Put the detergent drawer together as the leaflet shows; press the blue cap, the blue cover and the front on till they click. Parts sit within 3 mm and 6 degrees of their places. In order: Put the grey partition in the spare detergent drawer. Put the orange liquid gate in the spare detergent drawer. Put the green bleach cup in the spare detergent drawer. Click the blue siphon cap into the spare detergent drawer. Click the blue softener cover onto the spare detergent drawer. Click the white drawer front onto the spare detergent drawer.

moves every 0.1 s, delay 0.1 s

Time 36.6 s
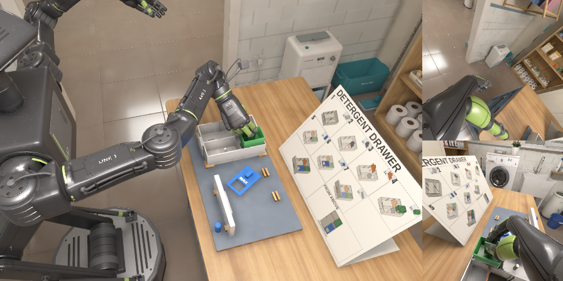C550 R534691419550586508522496403000t515540624i523554625m507554625r490542556l478542551e471652373 L454645520574552458479459411096t515512623i521394624m504394625r487393622l472396602e348651519

R499504499
R499504499
R499504498
R499504498
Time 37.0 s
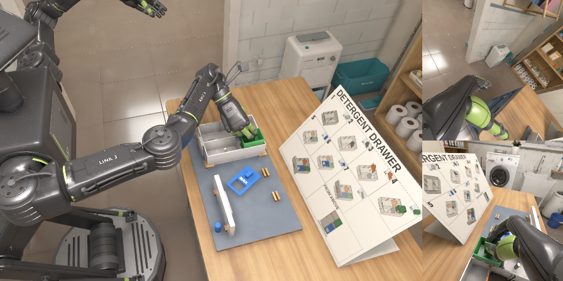C550 R534693419550586508522496403000t515540624i523554625m507554625r490542556l478542551e471653373 L454645520574552458479459411096t515512623i521394624m504394625r487393622l472396602e348651519

R499504499
R499504499
R499503499
R499503498
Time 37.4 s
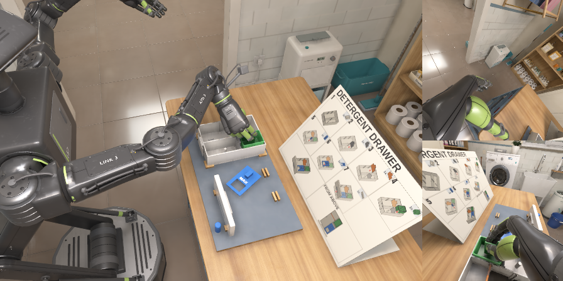C550 R534696419550586508522496403000t515540624i523554625m507554625r490542556l478542551e471654373 L454645520574552458479459411096t515512623i521394624m504394625r487393622l472396602e348651519

R499504498
R499504498
R499504499
R499504499
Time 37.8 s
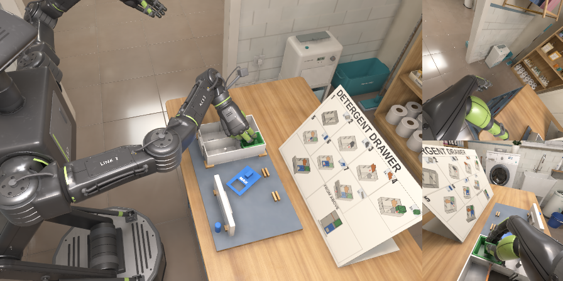C550 R534698419550586508522496403000t515540624i523554625m507554625r490542556l478542551e471656373 L454645520574552458479459411096t515512623i521394624m504394625r487393622l472396602e348651519

R499504499
R499504499
hold
hold
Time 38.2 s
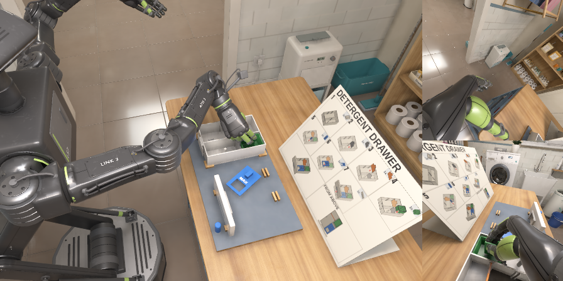C550 R534700419551586508522496403000t515540624i523554625m507554625r490542556l478542551e470657373 L454645520574552458479459411096t515512623i521394624m504394625r487393622l472396602e348651519

hold
R499499499t502512496i499494498m499494497r500501500
R499498499t501504499i500498499m500498499r500501500
R499495499t500499500i500501500m500501500r500499500
R499492498t500497500i500503500m500503500r500499500
R498484497500500500500t500495500i500505500m500505500e501488500
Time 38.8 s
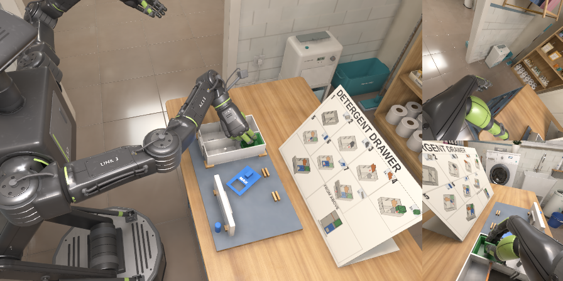C550 R534699420550586508522496403002t515538625i524555626m507555625r490542556l478542551e470657373 L454645520574552458479459411096t515512623i521394624m504394625r487393622l472396602e348651519

R497478492499500501500t500483500i500517500m500517500r500499504l500499504
R492483477497501504500l500499503
R487492461496501507500r500499507l501498506
R485496453495501509500l500500503e515486459 Le500501500
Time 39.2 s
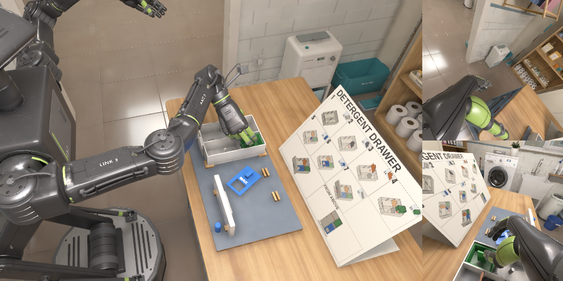C550 R532692413547588505522494403032t515523625i524571626m507571625r490541559l478541554e473652369 L454645520574552458479459411096t515512623i521394624m504394625r487393622l472396602e348650519

R483499451494501510500t500499500r500499503l500501503e510472459
R482499450494502509500r500500502l500500502e507471463
R481499450494502510500r500500502e503473462
R482498451494502510500r500500503l501498502e501477466
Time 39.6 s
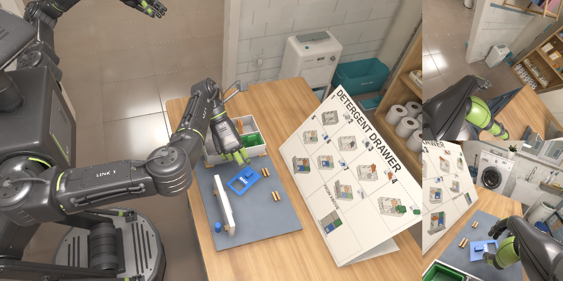C550 R523691389533594497522489403036t515521625i524573626m507573625r490540564l478540558e478640345 L454645519574552458479459411096t515512623i521394624m504394625r487393622l472396602e348651519

R483500450494502510500l501499502e499481466
R483499451494501510500e496478468
R483499451494501510500e492472470
R482499450493502510500e489469473
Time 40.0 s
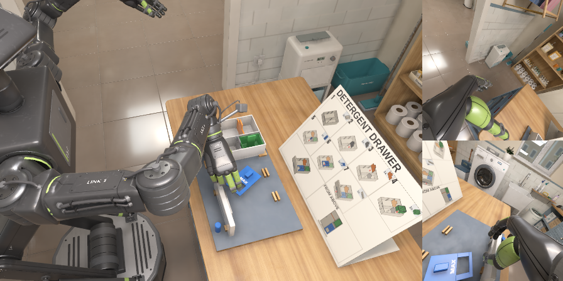C550 R516692371521597489522484404036t515521625i524573626m507573625r490540566l479539560e477633334 L454645519574552458479459411096t515512623i521394624m504394625r487393622l472396602e348651519

R482500451494502510500e488471477
R484507456495502509500e490482480
R487515463495501507500e495497483
R492520478497501505500e501508491
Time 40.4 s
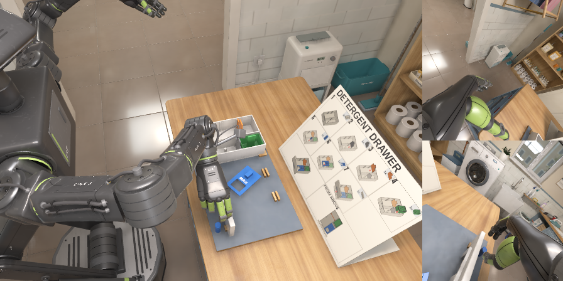C550 R508694351508598481523479405036t515521625i524573626m507573625r490540566l479539560e472622322 L454645520574552458479459411096t515512623i521394624m504394625r487393622l472396602e348651519

R497521490e504511498
R499513497
hold
R499499499
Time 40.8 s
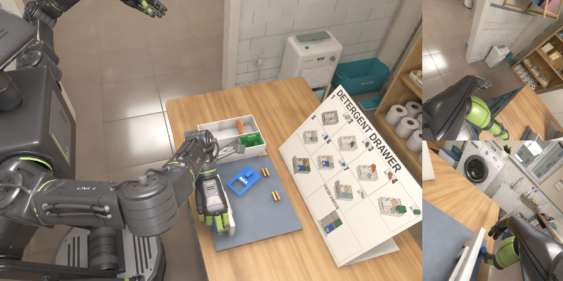C550 R506701347505598479523478405036t515521625i524573626m507573625r490540566l479539560e473625320 L454645520574552458479459411096t515512623i521394624m504394625r487393622l472396602e348651519

hold
Rt500506500i500494500m499495500
R500503499
R500508499i500494500m500495500
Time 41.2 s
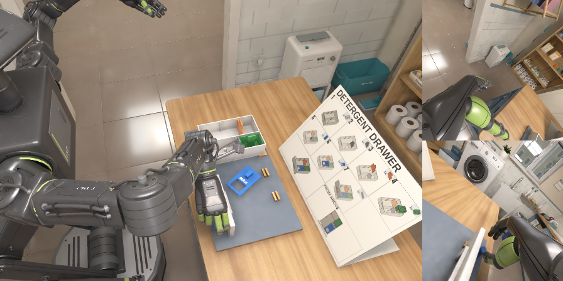C550 R506701347505598479523478405031t515524625i524570626m506570625r490540566l479539560e473625320 L454645519574552458479459411096t515512623i521394624m504394625r487393622l472396602e348651519

R500512499t500505500i500494500m500495500
R499513498t500504500i500494500m500495500
R499511498500499500500t500505500i500494500m500495500
R499508499t499504500i500494500m500495500
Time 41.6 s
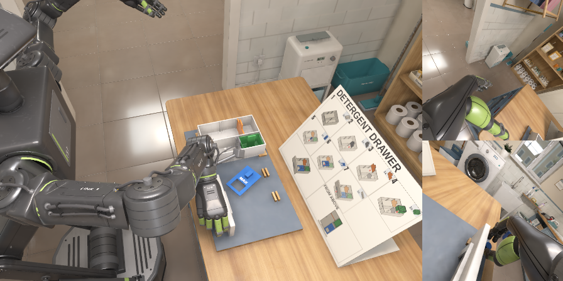C550 R506707347505598479523478405017t516530625i524561626m506563625r490540566l479539560e474629321 L454645520574552458479459411096t515512623i521394624m504394625r487393622l472396602e348651519

Rt499505500i500494500m500495500
Rt500499500i500494500m500495500
Rt500504499i499497499m500499499
Rt501511497i499496498m500497498r500500498l500500498
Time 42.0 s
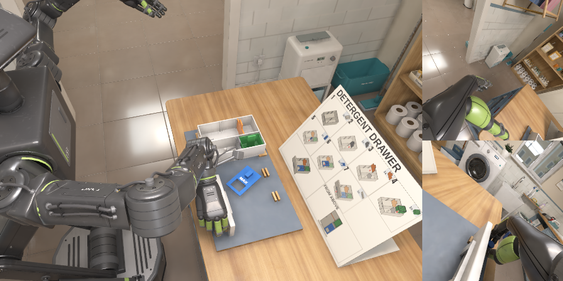C550 R506708347505598479523478405012t515530625i524557626m506559626r490540566l479539560e475630321 L454645520574552458479459411096t515512623i521394624m504394625r487393622l472396602e348651519

Rt502519494i498494497m500495497r500500497
Rl501500497
Rt502512496i499494498r500500497
Rr500500497l501501497
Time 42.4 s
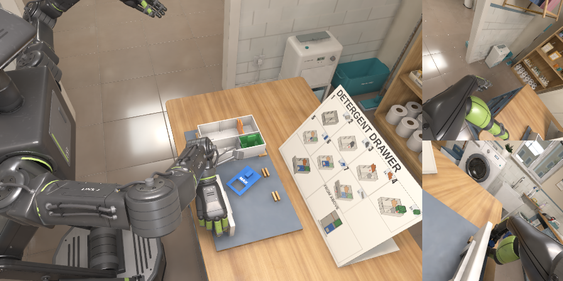C550 R506708347505598479523478405009t515534624i524557626m507560625r490540564l479539557e475630321 L454645520574552458479459411096t515512623i521394624m504394625r487393622l472396602e348651519

hold
Rr500500497l500500498
R500498499r500500497l500500498
R500488499
R499475500r499501497l500501498
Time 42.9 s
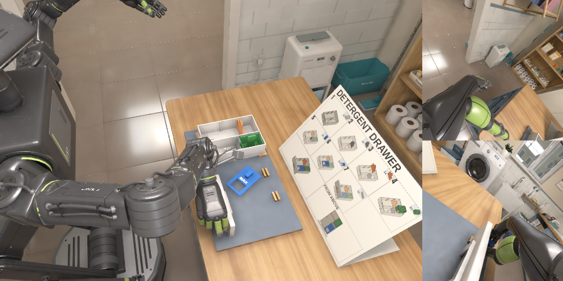C550 R506708347505598479523478405010t515534624i524557626m507560625r491540560l479540554e475629321 L454645520574552458479459411096t515512623i521394624m504394625r487393622l472396602e348651519

R499463505500496500500e492478498
R500458511500491500500e491474501
R501463523500483500500r500501499l500501499e492477507
R502473534500476500500
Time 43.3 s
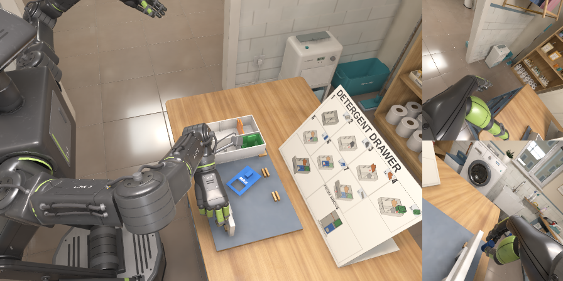C550 R507694350506598479530479407010t516534624i524557626m507560625r490541557l479541552e472621320 L454645519574552458479459411096t515512623i521394624m504394625r487393622l472396602e348651519

R503485539500473500500
R503494540500472500500r500502499
R503499539500472500500t501513496i498493497
R503500539501472500500t501515495i498492497m499493497e500495513
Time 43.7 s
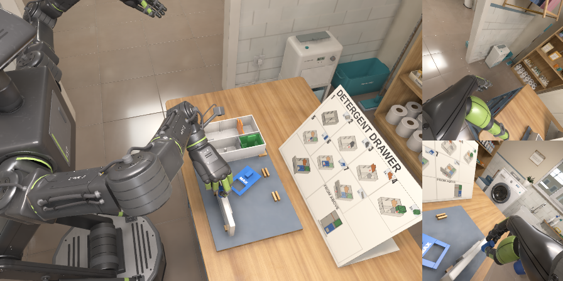C550 R508686367514598483563478426010t516534624i524557626m507560625r490542557l478542551e470616326 L454645520574552458479459411096t515512623i521394624m504394625r487393622l472396602e348651519

R502499540501472500500t501516495m499492497
R502499540501472500500t501517494i498491497
R503500539501472500500
R504500539501472500500e500500505
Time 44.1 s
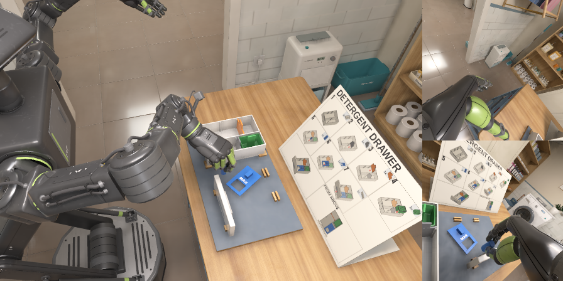C550 R510686386519598490589478459009t515534624i524557625m506559625r490543556l478542551e471615331 L454645520574552458479459411096t515512623i521394624m504394625r487393622l472396602e348650519

R504500539501471500500
R503500539501472500500
R503507537501474500500
R503516532501477500500
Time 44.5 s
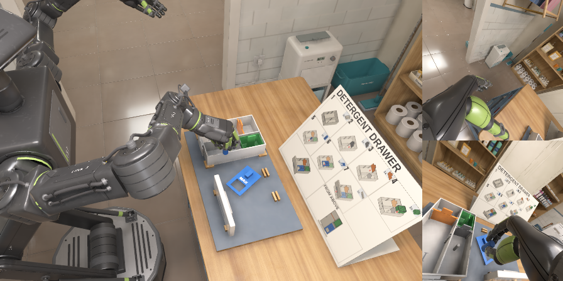C550 R513687406522598500597478505009t515534624i524557625m506560625r490543556l478542551e472618334 L454645520574552458479459411096t515512623i521394624m504394625r487393622l472396602e348651519

R502522519501485500500e506514506
R500522507501493500500e505512505
R499514501e503507503
Re501503501
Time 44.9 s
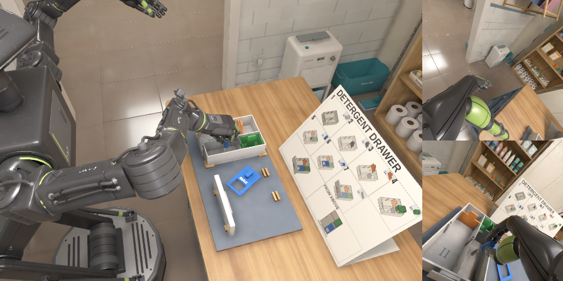C550 R514695414521598504595478523009t515534624i524557625m506560625r490543556l478542551e474622336 L454645520574552458479459411096t515512623i521394624m504394625r487393622l472396602e348651519

hold
hold
R500499499
R500500501500500501500
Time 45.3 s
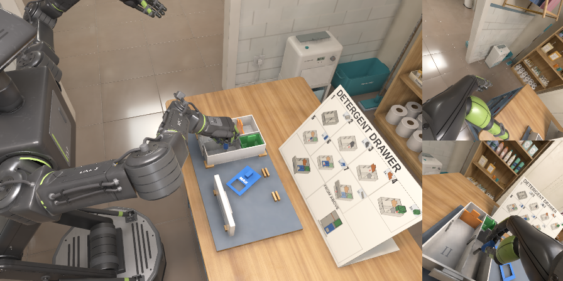C550 R514696414521598505595478523009t515534624i524557625m506560625r490543556l478542551e474623336 L454645520574552458479459411096t515512623i521394624m504394625r487393622l472396602e348651519

R499501503499500501500
R499502502499500501500
R499503500
R499504499
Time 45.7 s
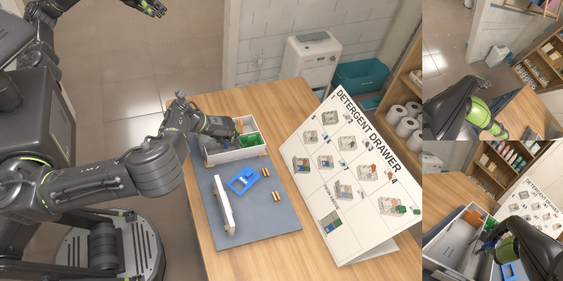C550 R514697415520598504595480524009t515534624i524557625m506560625r490543556l478542551e474623337 L454645520574552458479459411096t515512623i521394624m504394625r487393622l472396602e348651519

R499504499
R499504499
R499505499
R499505499
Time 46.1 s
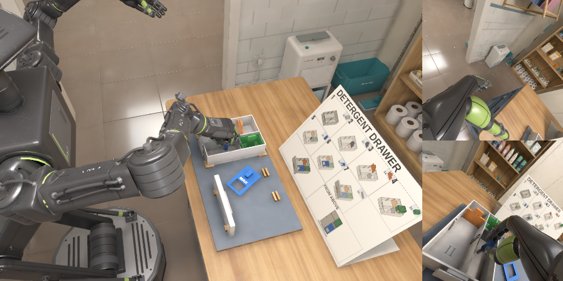C550 R513700415520598504595480524009t515534624i524557625m506560625r490543556l478542551e475625338 L454645519574552458479459411096t515512623i521394624m504394625r487393622l472396602e348651519

R500504499
R500504499
R499505498
R499505498
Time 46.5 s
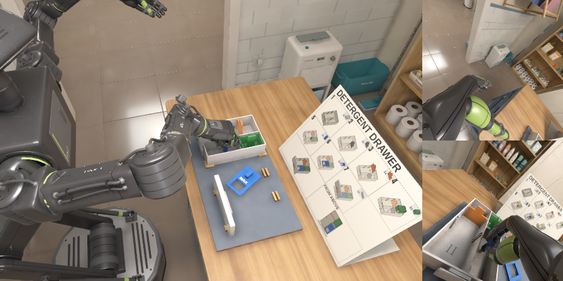C550 R514702415520598504595480524009t515534624i524557625m506560625r490543556l478542551e475626338 L454645520574552458479459411096t515512623i521394624m504394625r487393622l472396602e348651519

R499504499
R499504499
R499504499
R500504499
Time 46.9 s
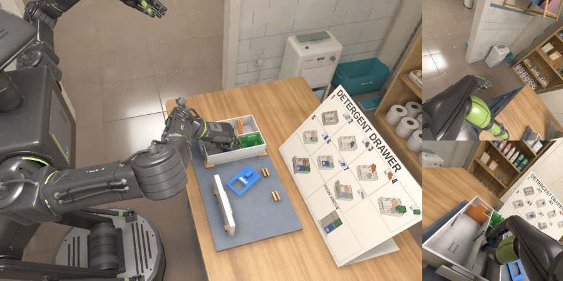C550 R513705415520598504595480524009t515534624i524557625m506560625r490543556l478542551e476628339 L454645520574552458479459411096t515512623i521394624m504394625r487393622l472396602e348651519

R500505499e500500506
R499505499e500500505
R499505498e501503503
R499507498e502507501
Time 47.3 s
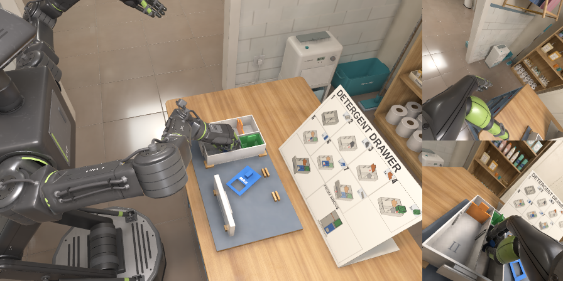C550 R513706416520598504595479524008t515534624i524557625m506560625r490543556l478542551e476628340 L454645520574552458479459411096t515512623i521394624m504394625r487393622l472396602e348651519

R500509498e501505503
R500510498e501506503
R500499499500500500500t502515495m500491496
hold
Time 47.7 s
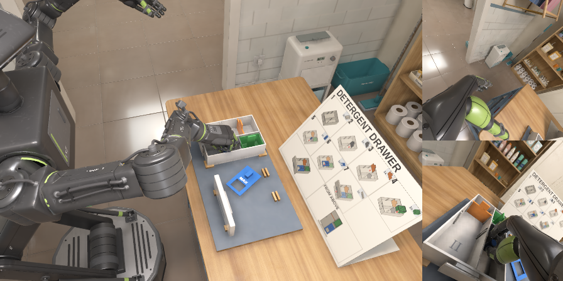C550 R513708416520598504595479524007t514536623i524556625m506560625r490543556l478542551e476629340 L453645519574552458479459411096t515512623i521394624m504394625r487393622l472396602e348651519

R501498499500500500500
hold
hold
hold
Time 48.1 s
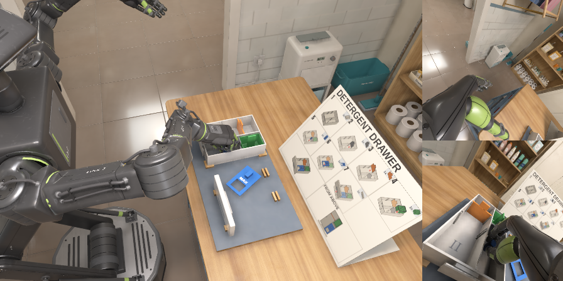C550 R513707416520598504595480524008t514535623i524556625m506560625r490543556l478542551e476629340 L454645520574552458479459411096t515512623i521394624m504394625r487393622l472396602e348651519

R500497498
R500496498500500500500t503514495m500490495
hold
hold
R499497499
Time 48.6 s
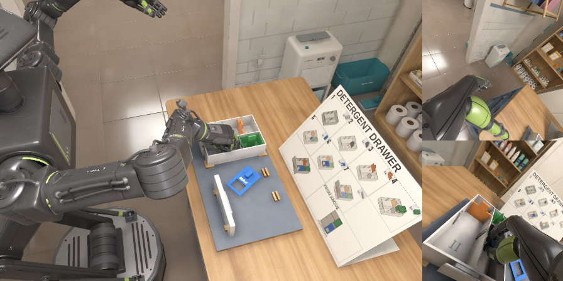C550 R514707415520598503595480524008t514535623i524556625m506560625r490543556l478542551e476629339 L454645520574552458479459411096t515512623i521394624m504394625r487393622l472396602e348651519

hold
hold
hold
hold
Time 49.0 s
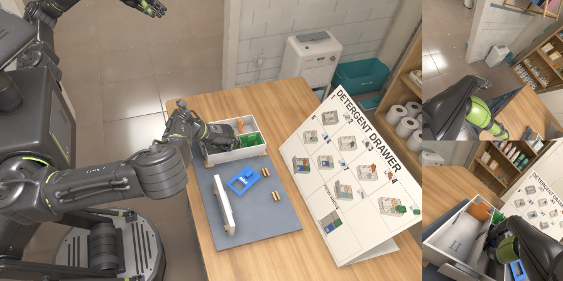C550 R513707415520598503595480524008t514535623i524556625m506560625r490543556l478542551e476629339 L454645520574552458479459411096t515512623i521394624m504394625r487393622l472396602e348651519

R499497498t502510497i499495498m500493497
R498495498t501502499i500499499m500498499
R498493498500501500500t500498500i500502500m500502500
R498491498t500496500i500503500m500503500
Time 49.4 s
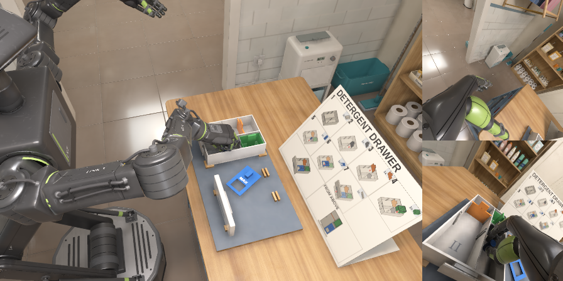C550 R513706415520598503595480524009t514535623i524556625m506561626r490543556l478542551e476628339 L454645520574552458479459411096t515512623i521394624m504394625r487393622l472396602e348651519

R498484498500500500500t500493500i499508500m500506500r500500501l500500501
R499478498500500500500t500489501i499513500m500509500r500500503
R503473494501506501500t500492501i500511500r500499504l501498505
R507473490502512502500t501496501i500506500m500504500r500498507l500499503e495485498
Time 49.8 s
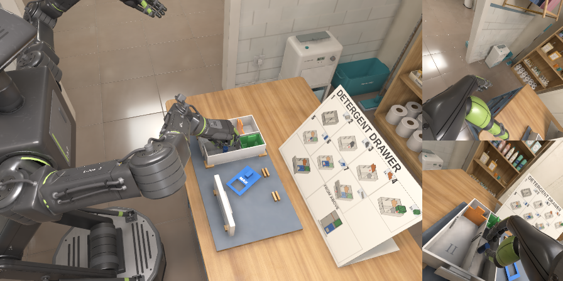C550 R513700415520598503595480523023t514527624i524565625m506567626r490543557l478542552e475625338 L454645519574552458479459411096t515512623i521394624m504394625r487393622l472396602e348651519

R512482486503518504500t501499500l501497504e497490501
R515492482504523504500r499500503l501498503e500499503
R516498480505525504500r500500502e501504503
R516499480505525504500r500500502l500500502e501504504
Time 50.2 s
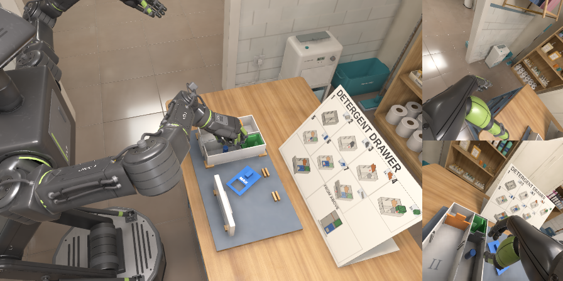C550 R518692409515599503599485497032t515523624i524571625m506571626r490541564l479538557e474621337 L454645520574552458479459411096t515512623i521394624m504394625r487393622l472396602e348650519

R516499480505525503500
R515499480505524502500r500499501
R515499480505524502500l500501501
R515501480506524502500
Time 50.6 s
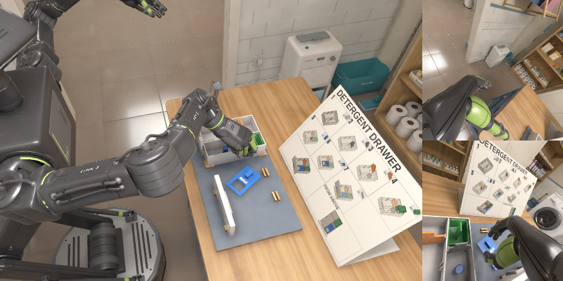C550 R525692401512599507591492459032t515523624i524571625m506571626r490541566l479538559e475624338 L454645520574552458479459411096t515512623i521394624m504394625r487393622l472396602e348651519

R514509481506523501500
R512517484504520501500e503511506
R507520490502512501500
R503519495501505500500
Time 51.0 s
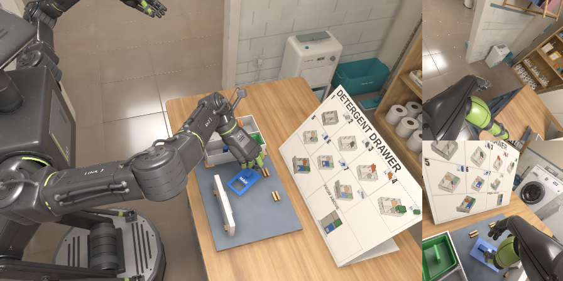C550 R531696393512599511572499430032t515523624i524571625m506571626r490540566l479539559e476628339 L454645519574552458479459411096t515512623i521394624m504394625r487393622l472396602e348651519

R500511498
R499503498
hold
hold
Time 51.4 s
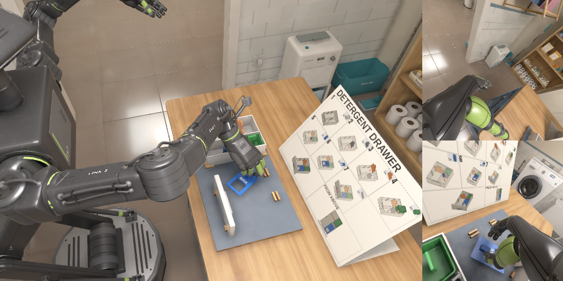C550 R532702392513599511568499427032t515523624i524571625m506571626r490540566l479539559e477631340 L454645520574552458479459411096t515512623i521394624m504394625r487393622l472396602e348650519

R499503499501500500500t500504500i500495500m500494500
R499508499
R499512499501500500500t500504500i500495500m500494499
R499514499t500504500i500495500m500494499
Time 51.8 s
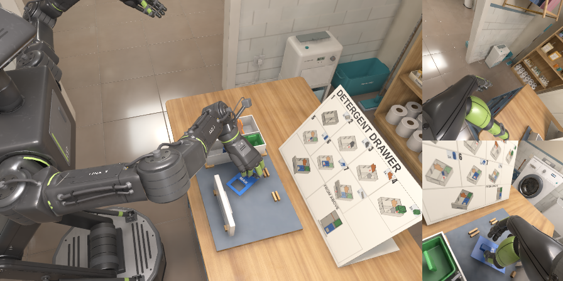C550 R532704392512599512568500427026t515526624i524567625m506567626r490540566l479539559e477632339 L454645520574552458479459411096t515512623i521394624m504394625r487393622l472396602e348650519

R499513499t500504500i500495500m500494500
R499509499t500504500i500495500
Rt500504500i500495500m500495500
Rt500504500i500495500m500495500
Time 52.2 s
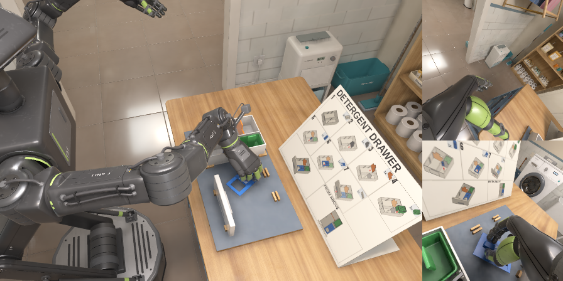C550 R532710392512599512568500427015t515530624i524561625m506560625r490540566l479539559e478636340 L454645520574552458479459411096t515512623i521394624m504394625r487393622l472396602e348650519

Rt500504500i500495500m500494500
Rt500499500m500500499
Rt500507498i499497499m500497498
Rt501514495i499495497m499495496r500500497l500500497
